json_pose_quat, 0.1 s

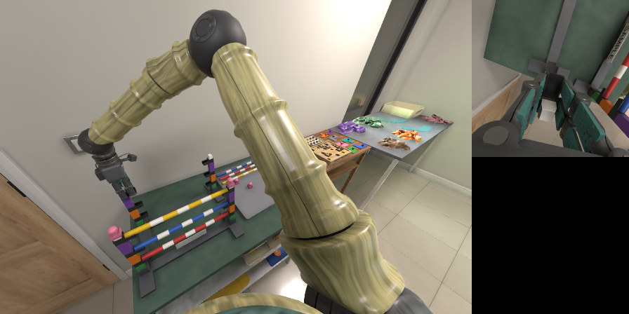R 734 113 266, 0 -1 -100, -99 -11 0, 26. Base. Camera 126 -45 744, 71 -42 -57, -51 -86 0
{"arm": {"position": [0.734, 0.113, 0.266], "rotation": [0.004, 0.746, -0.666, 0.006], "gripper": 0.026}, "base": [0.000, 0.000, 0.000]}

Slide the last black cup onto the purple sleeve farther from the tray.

{"arm": {"position": [0.733, 0.113, 0.266], "gripper": 0.039}}
